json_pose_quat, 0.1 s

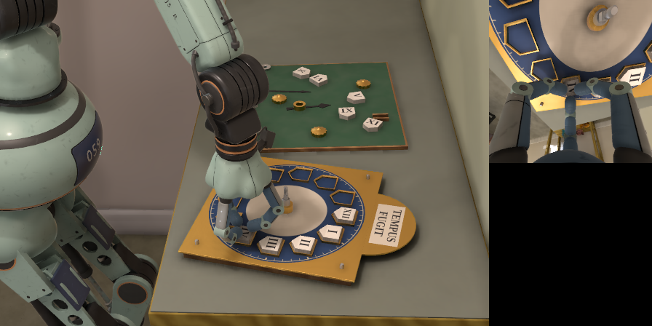R 414 -278 32, -1 1 -100, 64 -77 -1, 14, tips 0 -14 132, 13 7 132, -13 7 132. Base. Camera 597 -1147 781, -16 80 -57, 99 16 -5
{"arm": {"position": [0.414, -0.278, 0.032], "rotation": [0.004, -0.940, -0.342, 0.002], "gripper": 0.014, "thumb": [0.000, -0.014, 0.132], "index": [0.013, 0.007, 0.132], "middle": [-0.013, 0.007, 0.132]}, "base": [0.000, 0.000, 0.000]}

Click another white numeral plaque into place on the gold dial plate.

{"arm": {"gripper": 0.010, "thumb": [0.000, -0.014, 0.131], "index": [0.010, 0.006, 0.131], "middle": [-0.010, 0.006, 0.131]}}
